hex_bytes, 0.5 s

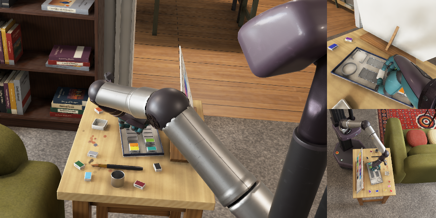R -33 792 1158, -5 94 34, 99 0 15, 15, tips 18 26 107, 17 67 108, 7 45 63, -10 43 56, -22 42 51. Base. Camera 818, 4 52 85, 100 -9 0

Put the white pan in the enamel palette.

99697C8D7800800800FFF800800800800800800800800800800800800800800800800800800
